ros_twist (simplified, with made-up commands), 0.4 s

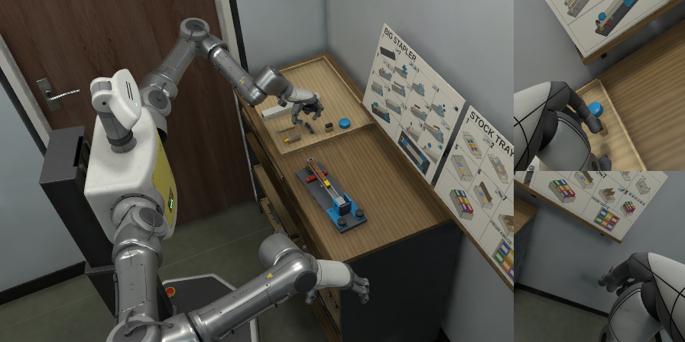R 532 -421 254, 0 0 -100, 100 -1 0, 104, tips 9 -10 133, 25 112 135, 7 113 135, -11 113 131. L 574 348 106, 1 -7 -100, -96 -27 1, 20, tips 15 -25 122, 17 -75 124, 7 -47 80, -11 -44 71. Base. Camera 442 -1109 1428, -4 69 -72, 99 -9 -13

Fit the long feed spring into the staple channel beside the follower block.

right_twist: {linear: {x: 0.000, y: 0.001, z: 0.000}, angular: {x: 0.00, y: 0.00, z: 0.00}}
right_gripper: {position: 0.104}
right_thumb: {thumb_x: 0.000, thumb_y: 0.000, thumb_z: 0.000}
right_index: {index_x: 0.000, index_y: 0.000, index_z: 0.000}
right_middle: {middle_x: 0.000, middle_y: 0.000, middle_z: 0.000}
right_ring: {ring_x: 0.000, ring_y: 0.000, ring_z: 0.000}
left_twist: {linear: {x: -0.013, y: 0.149, z: -0.114}, angular: {x: 0.14, y: 0.03, z: -0.05}}
left_gripper: {position: 0.014}
left_thumb: {thumb_x: -0.001, thumb_y: -0.008, thumb_z: 0.000}
left_index: {index_x: 0.000, index_y: 0.009, index_z: 0.000}
left_middle: {middle_x: 0.000, middle_y: 0.000, middle_z: 0.000}
left_ring: {ring_x: 0.000, ring_y: 0.000, ring_z: 0.000}
cmd_vel: {linear: {x: 0.000, y: 0.000}, angular: {z: 0.000}}
